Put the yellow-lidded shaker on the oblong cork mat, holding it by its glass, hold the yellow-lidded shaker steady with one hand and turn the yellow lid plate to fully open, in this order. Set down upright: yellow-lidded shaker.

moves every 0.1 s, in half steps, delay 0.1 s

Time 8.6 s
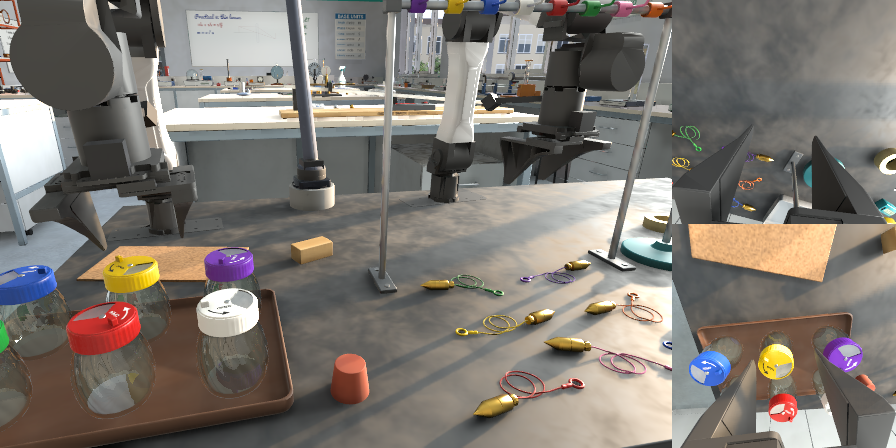C520 R448543352499600503595499533075 L581544422499600501595501533075

hold
R496496490492504500500
R491490474478512499500
R489498470474514499500
R491514474478512499500
R495538484486508499500
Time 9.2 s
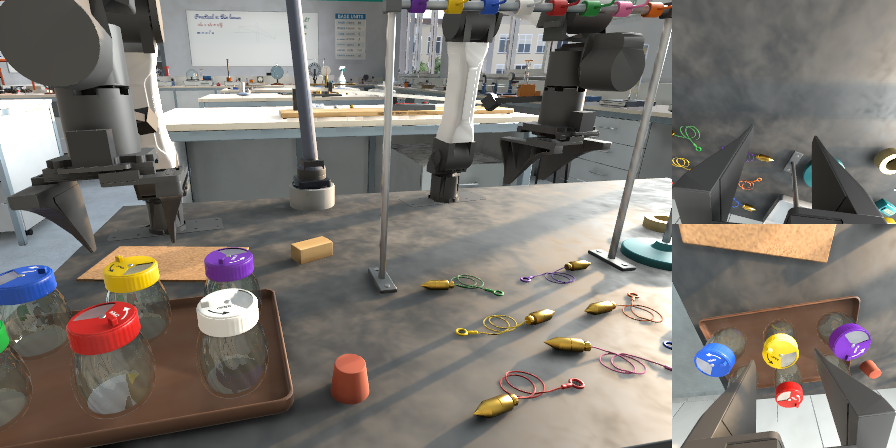C520 R447543348500600491596503526075 L581544422499600501595501533075

R496554494
R496562500
R496562502
R496558500
R496550500
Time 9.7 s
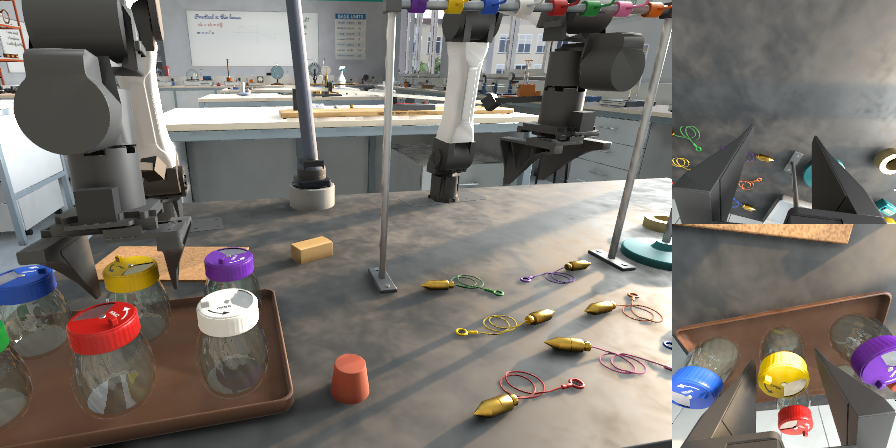C520 R446557347500599487597503524075 L581544422499600501595501533075

R498540500
hold
hold
R494506502502500502480
R496506502
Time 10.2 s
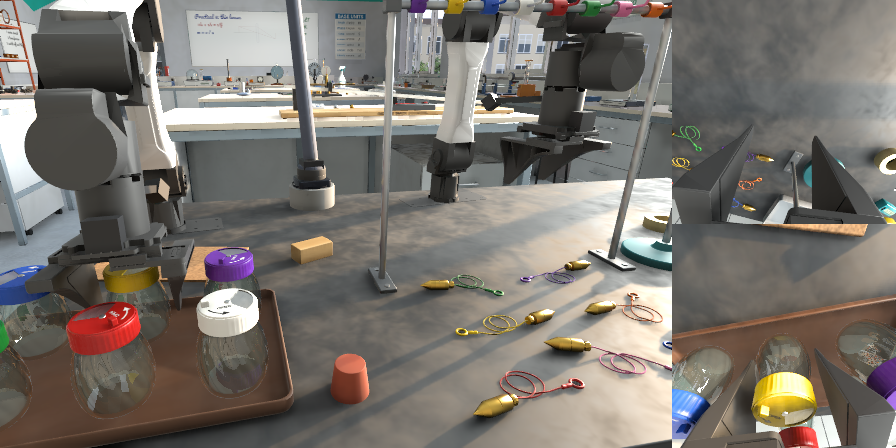C520 R446562346500599486597503524075 L581544422499600501595501533075

hold
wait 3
R500474502500500500500
R502444506
R499428532498494500500
R498434564496488500500
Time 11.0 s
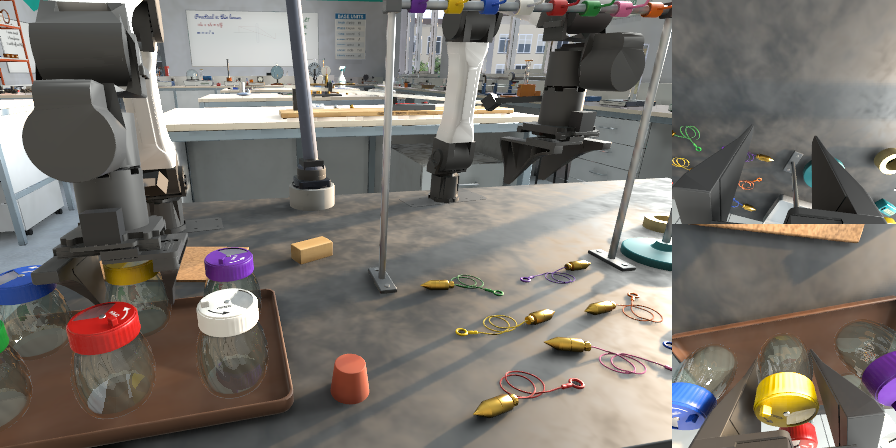C520 R446559348499599488597504524064 L580544422499600501595501533075

R496454594496486500500
R496478612498486498500
R493496620500486500500
R494504614500486500500
R492504614498484500500
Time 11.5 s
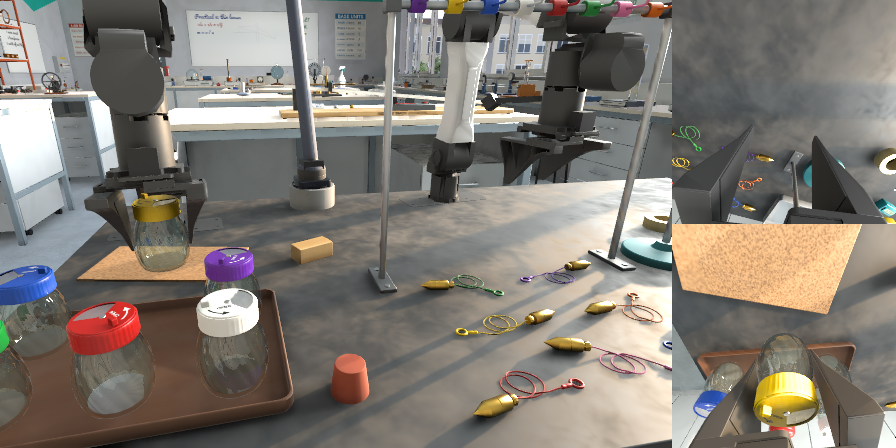C520 R446551370501599487594504535064 L580544422499600501595501533075

R490508610496486500500
R491526586496488500500
R494544556498490500500
R497536526
hold
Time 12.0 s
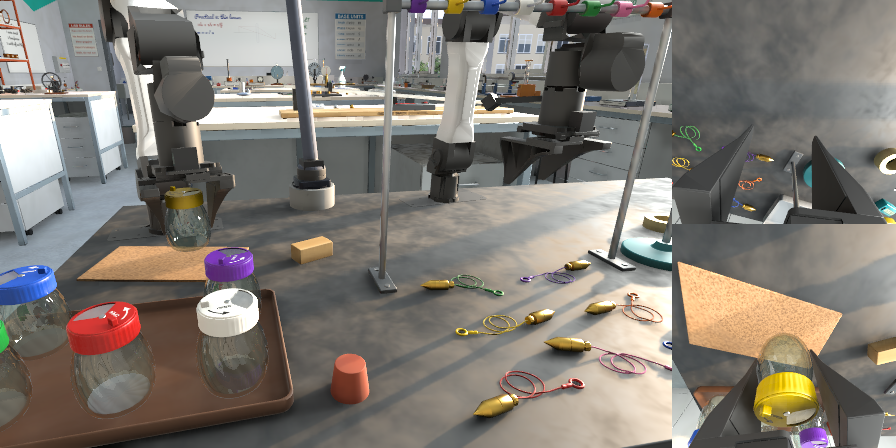C520 R444556393503599487589504545064 L580544422499600501595501533075

hold
hold
R500508498
R500518498
R500524498498500500500
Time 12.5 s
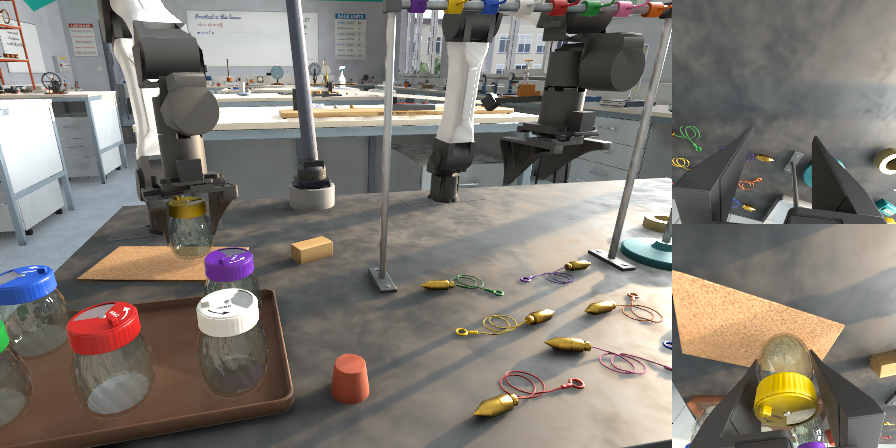C520 R444560394503599487589504546064 L581544422499600501595501533075

R502522496498500500511
R502516496
hold
hold
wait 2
R498476500 L463512513506514502500
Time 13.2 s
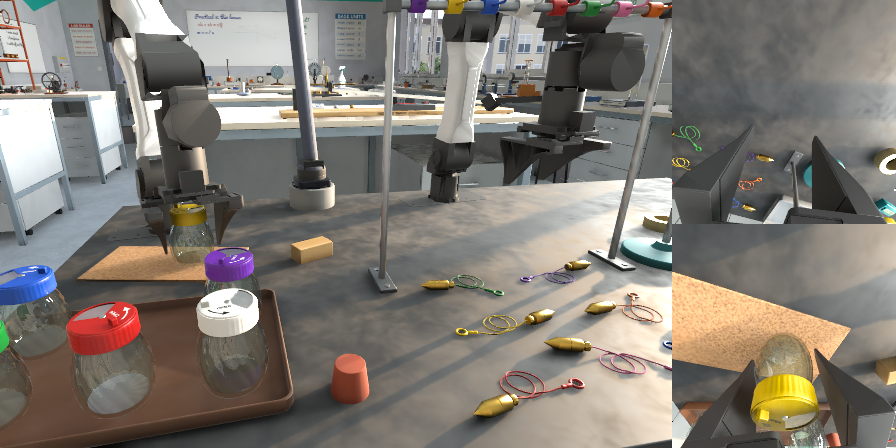C520 R445563394504599486589503546075 L580544422499600501595501533075

R500448500500504500500 L425522525510526506500
R502420498500512498500 L405520532514534511500
R500412496502520496497 L409508527513532515500
R500414498504526494500 L407498517511532516500
R500428500506528494491 L403494514511532518500
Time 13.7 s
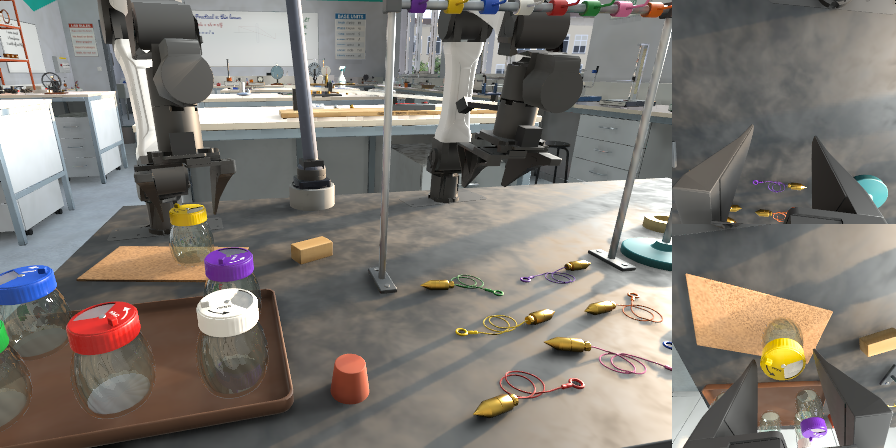C520 R445548393504599487593501538072 L562547427492599511599507510075

R502454502508532494500 L402492508509534518500
R500480502508538494490 L402490502503534516500
R500496504510540494500 L408494495494532512500
R502500502510540494490 L416502491486532509500
R502500502510538494500 L426508487478530507500
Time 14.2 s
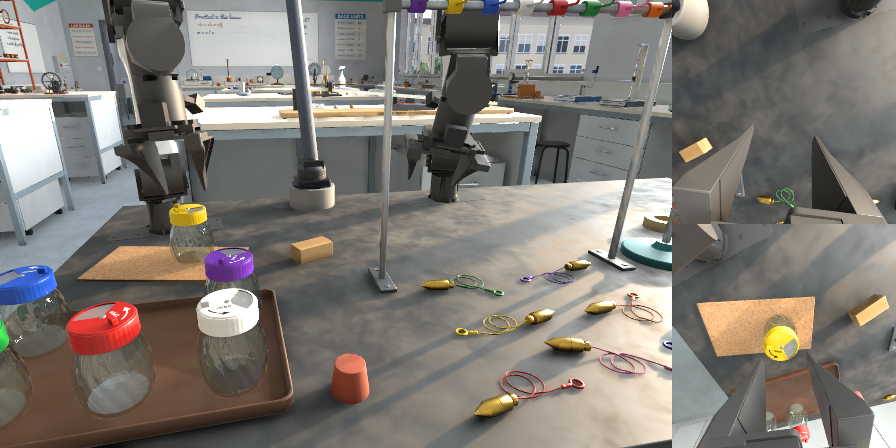C520 R445541394505600493600495509044 L539546428484597516596519482075

R500500502510538494490 L437512484472526505500
R500500502510538494500 L447512484470522505500
R498502504510540496491 L451512482468520505500
R498504504512540498500 L453512480466518505500
R498504504512540498493 L455510480466516505500
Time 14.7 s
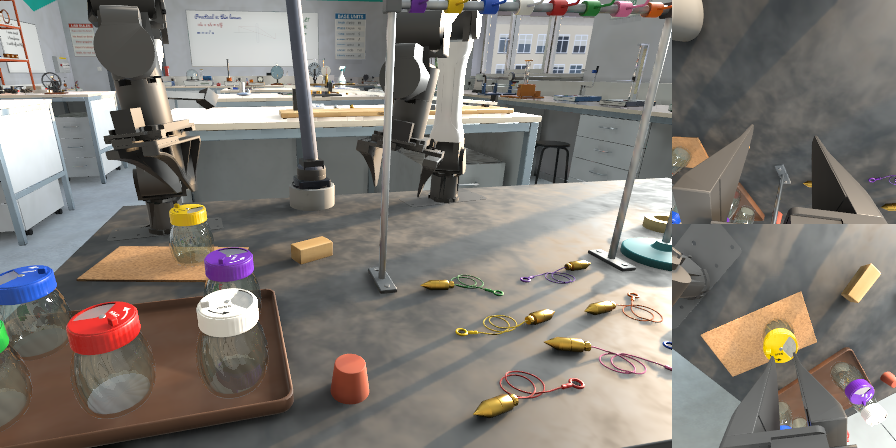C520 R445541394508600498597492475024 L525549424480598495589516458075

R498504504512540498500 L457506480464516507500
R498504506512540498500 L455502480464514509500
R498502506514540499500 L453498480464514511500
R498502506514538499500 L451496482463512513500
R496504504512538498500 L449494482463510513500
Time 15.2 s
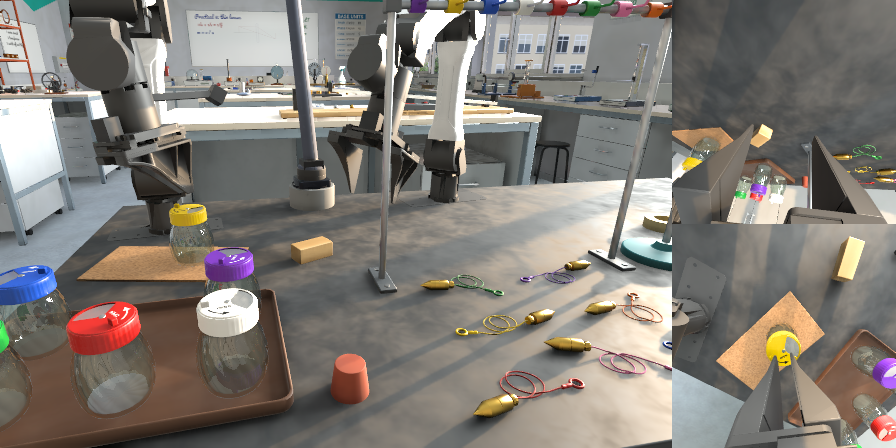C520 R444541395510599505583495444017 L513550419471591470582507443075

R496504504512540500500 L447492484465510515500
R498504504514540501500 L442492486465510517500
R498502504514538501500 L440490490467510521500
R496502504514538501500 L432488493469512523500
R496502504514540503500 L424484491471512523500
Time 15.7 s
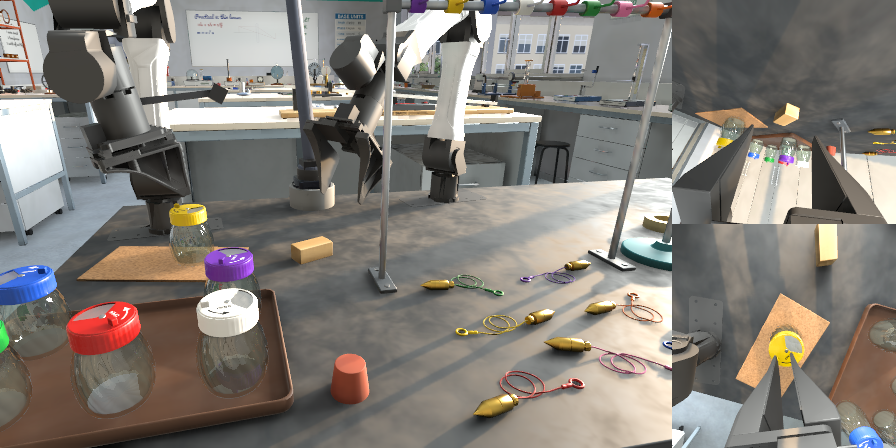C520 R443542395512599511560501420017 L499548416455573449576501435075

R496502504514540503500 L412484487473512523500
R496504504514538503500 L401488480477510521500
R494504506514538503500 L393496474483508517500
R494504506514538505500 L393500468490508510500
R494502504514540505500 L391502462492506508500
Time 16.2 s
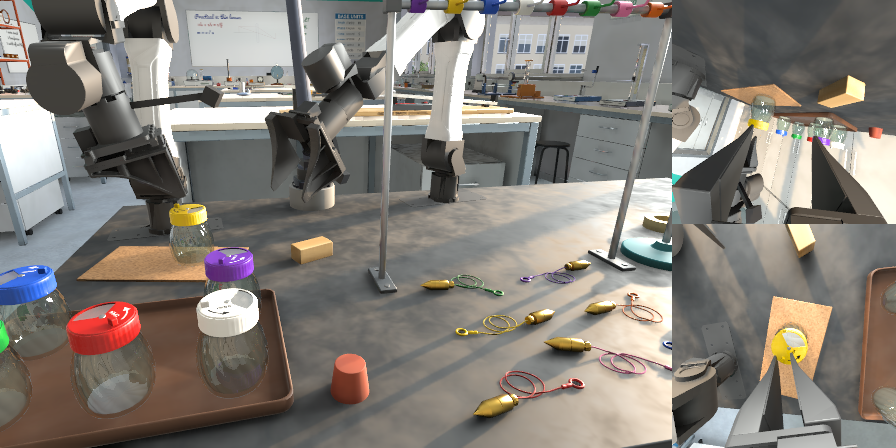C520 R442542396514598517531512406017 L476545411439554442570501428075

R496502504514540505500 L397508462494504506500
R496502506514538505500 L413516469496502502500
R496502506514538507500 L429518475
R494502504510540506500 L457512484498500500500
R494502504506538506500
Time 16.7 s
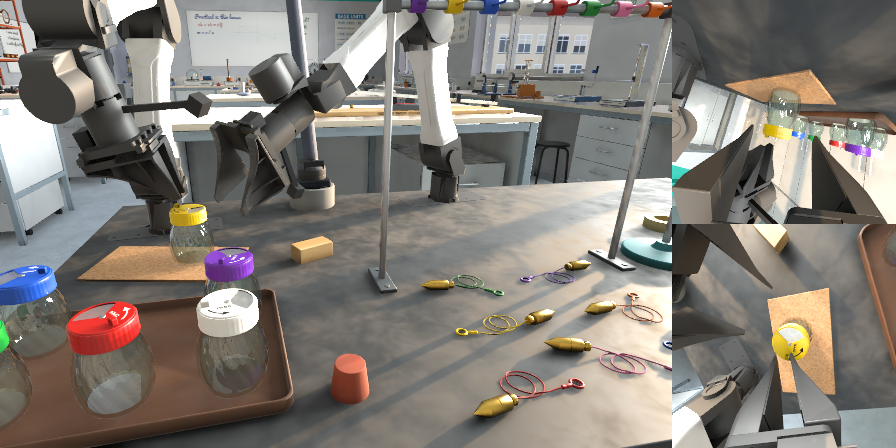C520 R441543396516596523498523403017 L455548404436550441568500426075

R496502504502524502500 L494502498
R500500502502510500500
hold
R500500502
L494502496
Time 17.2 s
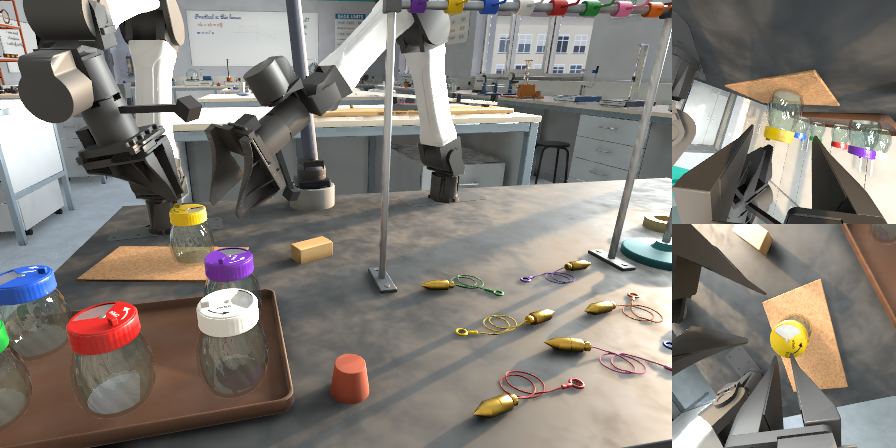C520 R440543396517596522484525404017 L454548404436550441568500426075

L481510485496500500500
L463520475
L457526462494500498500
L457526466494502498500
L463522469
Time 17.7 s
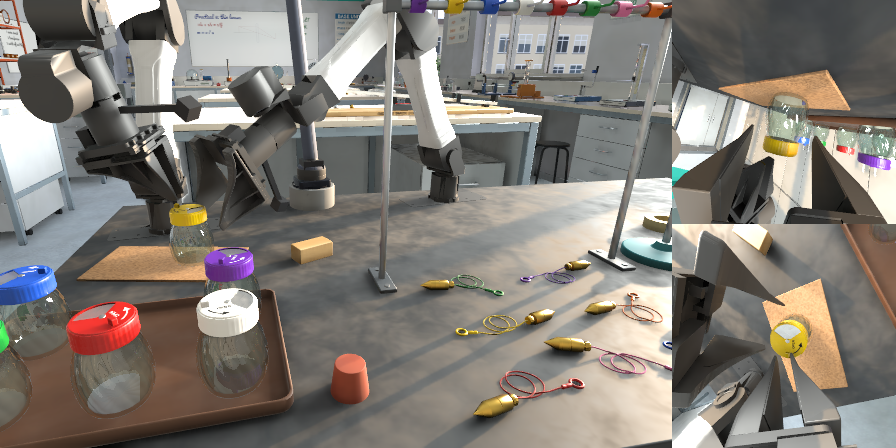C520 R440543396517596522484525404017 L448552398437549440567497426075

L469518473496500500500
L473514473
L477514477
L485510483
L494508492500500500480
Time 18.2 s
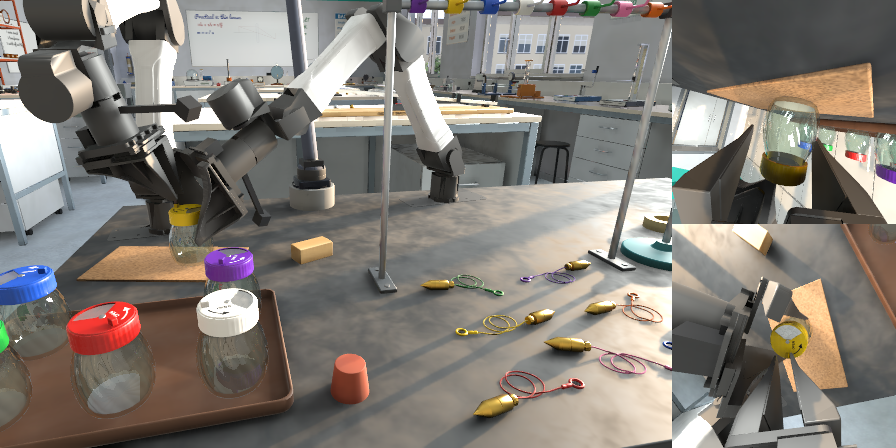C520 R440543396517596522484525404017 L441556393436548440567496426075

L500504496
hold
hold
hold
hold
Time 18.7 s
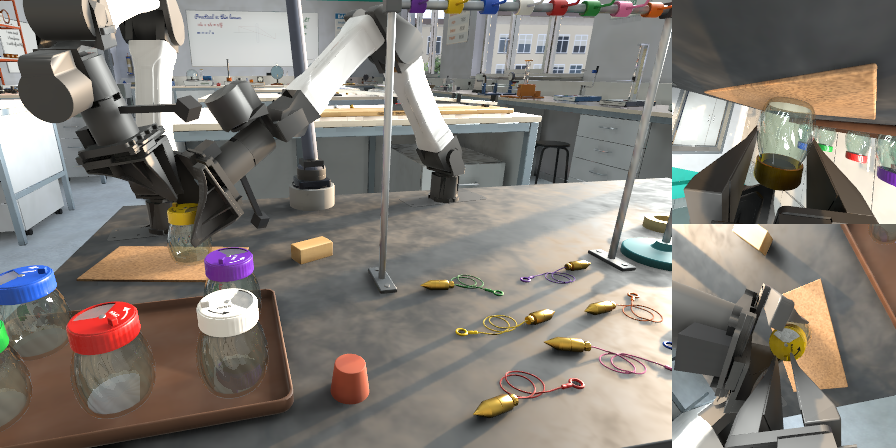C520 R440543396517596522484525404017 L441556392436548439567496426063

hold
hold
R494502504500502500500 L500504498500500498490
R490506506500500500500
R490510508504500500500
R494514504508500500500
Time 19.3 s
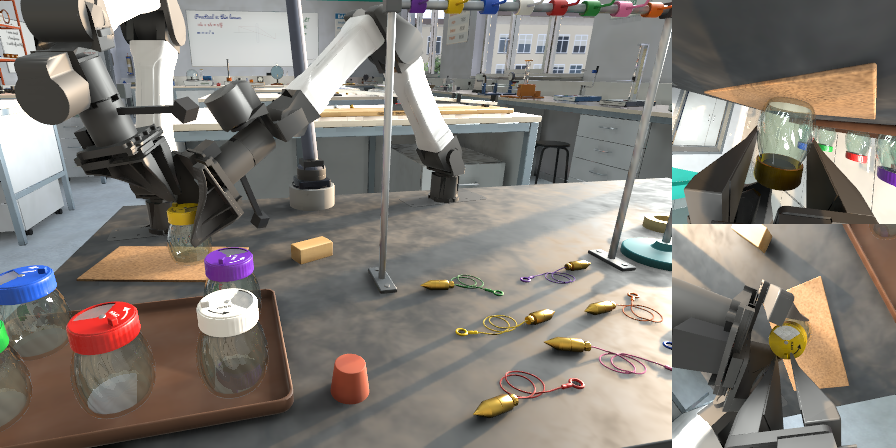C520 R439544397517596522484525404017 L441556392436548439567496426063

R496518502
R498520500504500500495
R498516500
R498512500
hold
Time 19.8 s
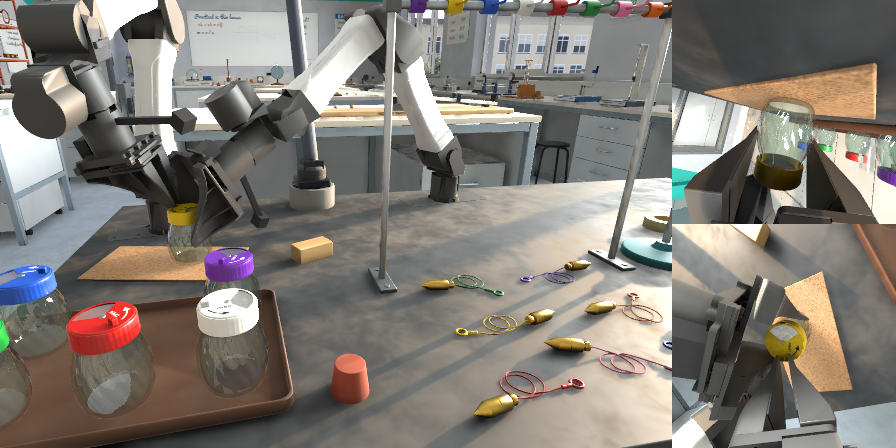C520 R438547397517595525484527405012 L441556392436548439567496426063

R498510502502500500488
hold
hold
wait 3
R498506500500484496500
R496504496496470490500
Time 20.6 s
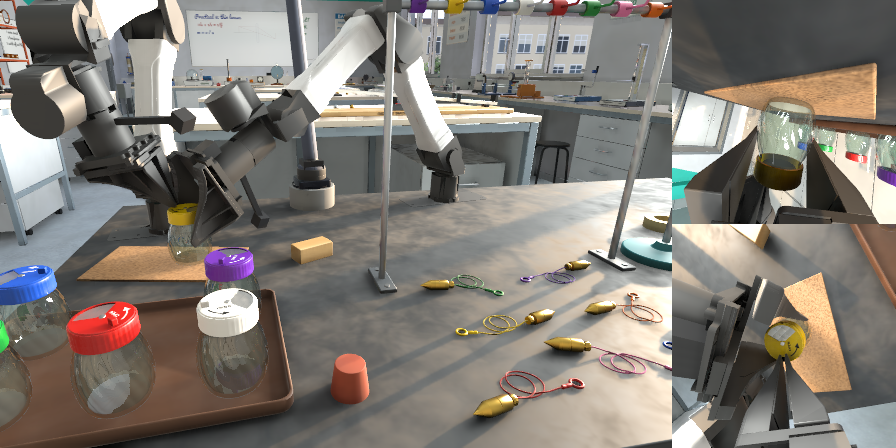C520 R438547397518595524484527405004 L441556392436548439567496426063

R498502494493464486500
R498502494491464484500
R498504494491464482500
R498504494493466480500
R500504494495464480500
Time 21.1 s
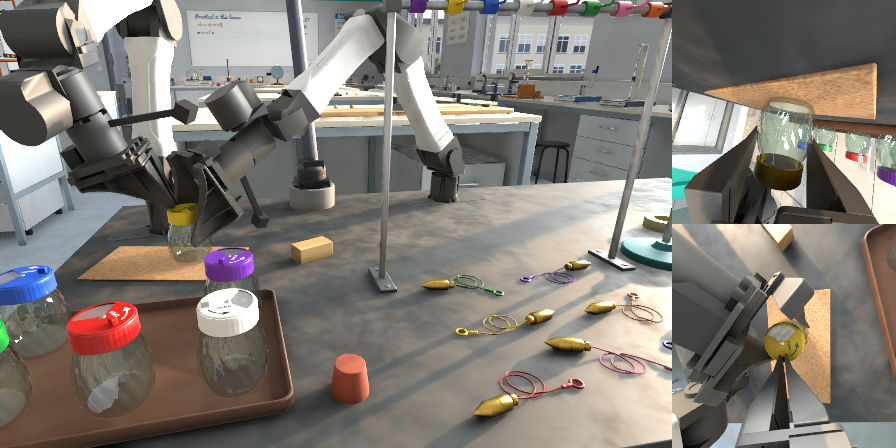C520 R438546395523594523514520403004 L441556392436548439567496426063

R500504494497464482500
R500504494497464484500
R500504494495462486500
R500504492494460490500
R498506492492460492500
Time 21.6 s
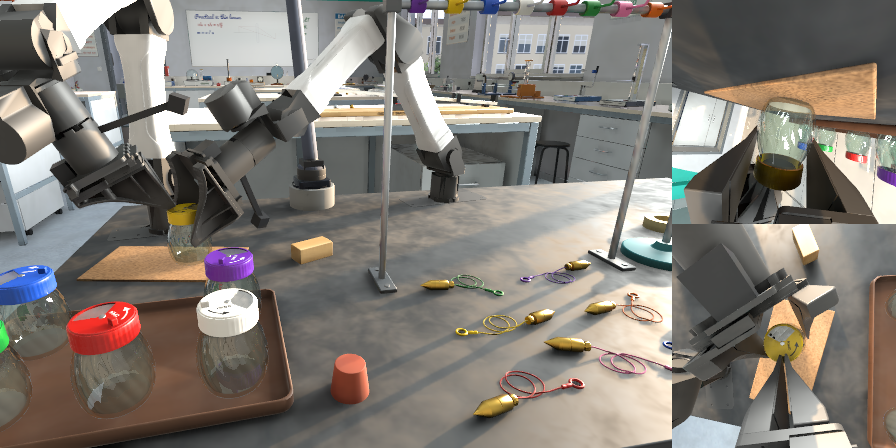C520 R439546394531591527545511412004 L441556392436548439567496426063

R500506492492460492500
R500506492492458492500
R500506492490456494500
R500506490488456494500
R502504492488456494500
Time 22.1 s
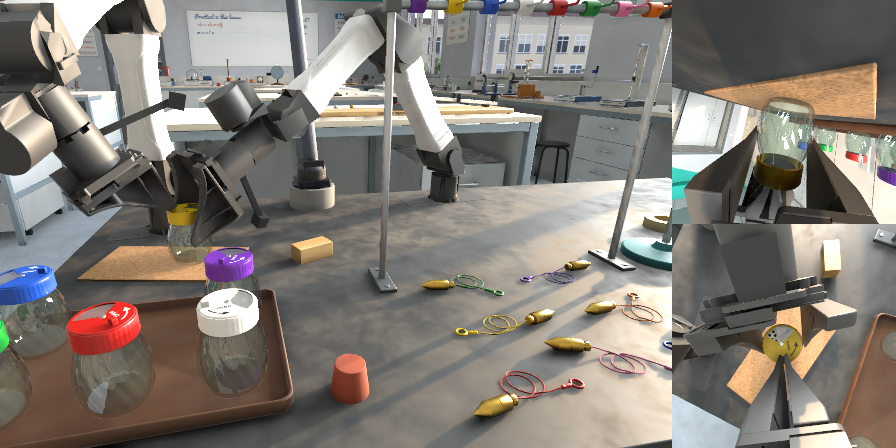C520 R440546393528590532572502431004 L441556392436548439567496426063

R502504492488458494500
R502504492484458495500
R502504492480458495500
R502506494478458495500
R504506494476458493500
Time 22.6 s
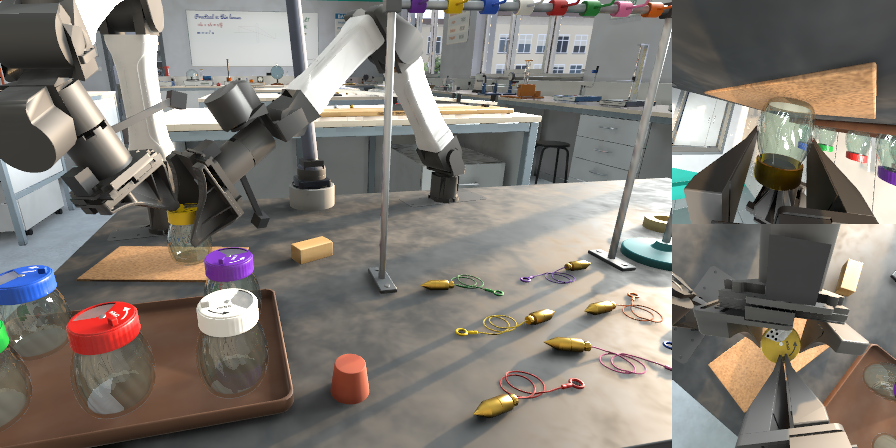C520 R441546392523592532590492457004 L441556392436548439567496426063

R504504494476458491500 L500504498500500500500
R504504494476460491500
R502504494476460491500
R504506494478460489500
R504506496482458487500
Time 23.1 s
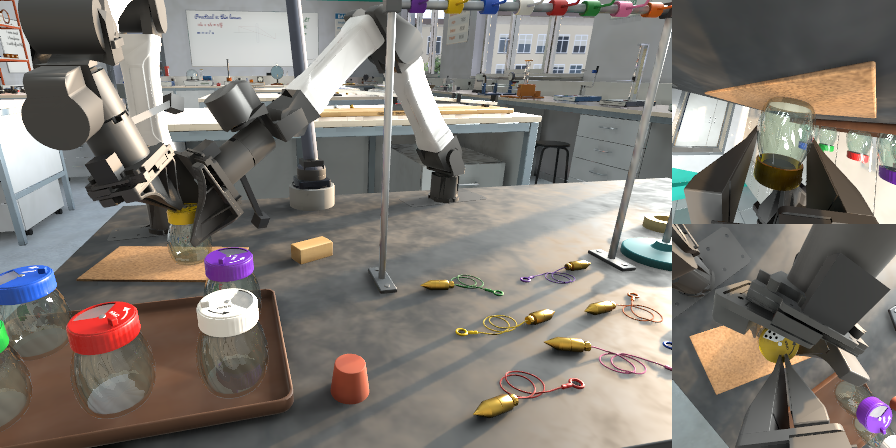C520 R443546391521595523598481489004 L441556392436548440567495426063

R504506496484458487500
R504504496488456488500
R504504498492458490500
R502504496496470492500
hold
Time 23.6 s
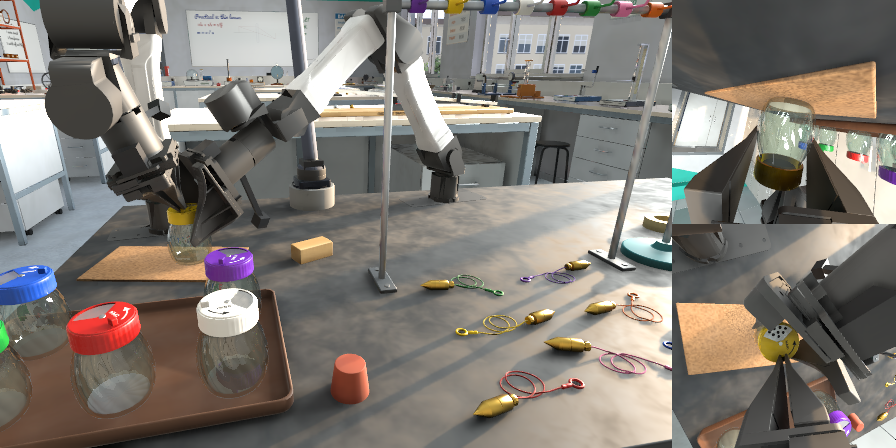C520 R444546391523595521594472521005 L441556392436548440567495426063

hold
R502504498
R502504498496488496510
R504498500498488496507
R506492500
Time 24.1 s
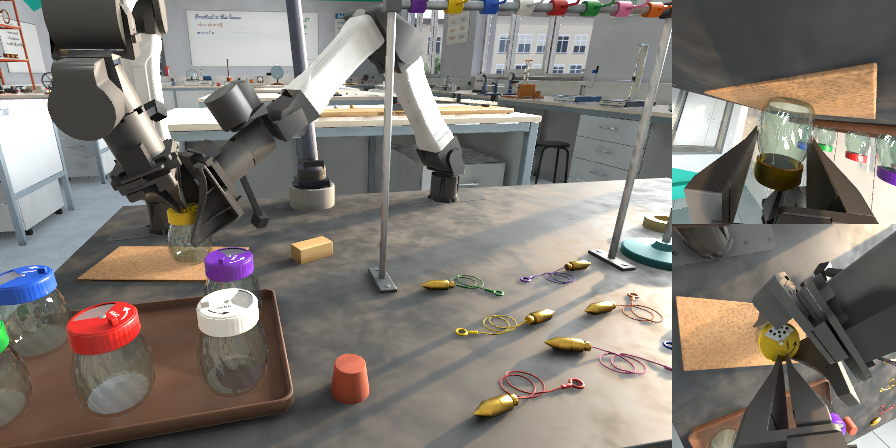C520 R444546391524595522592471525015 L441556392436548439567496426063

hold
R502492498
R498482498
R496470496 L500504498500502500512
R498476496
